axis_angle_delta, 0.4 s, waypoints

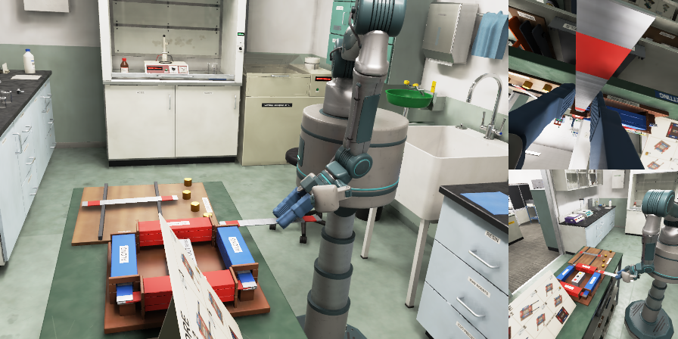R 196 398 951, 69 28 -67, -38 92 0, 29. Base. Camera 172 1477 1492, 9 -93 -35, -99 -12 6

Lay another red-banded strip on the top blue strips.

position: 1.9 0.8 -0.2; rotation: 0.41 -0.38 0.83 0.1; gripper: 0.0
base: 0.0 0.0 0.0
